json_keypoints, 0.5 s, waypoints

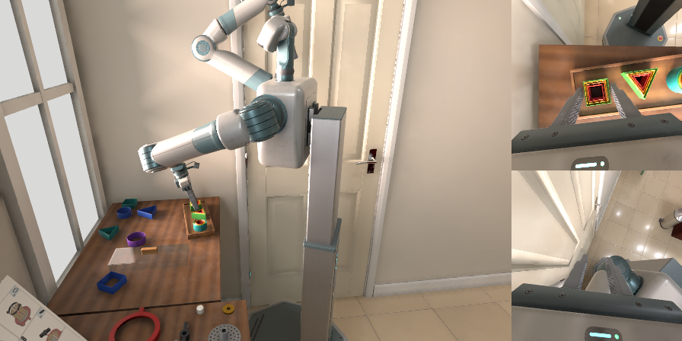R 107 -315 735, -32 -26 -91, -63 77 0, 41. L 531 -94 43, -24 -16 -96, -58 82 1, 63. Base. Camera -245 1166 807, 31 -87 -38, -94 -33 -2
{"right": {"points": [145.5, -283.3, 844.7, 126.8, -338.8, 735.5, 87.8, -291.2, 735.4]}, "left": {"points": [560.4, -74.4, 158.3, 507.5, -59.9, 43.8, 555.4, -127.6, 43.2]}, "base": [0.0, 0.0, 0.000]}

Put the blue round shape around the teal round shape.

{"right": {"points": [145.1, -283.2, 844.9, 126.6, -338.5, 735.6, 87.9, -290.8, 735.3]}, "left": {"points": [595.4, -45.4, 210.9, 542.2, -11.9, 94.5, 600.2, -107.3, 94.0]}, "base": [0.1, 0.1, 0.000]}
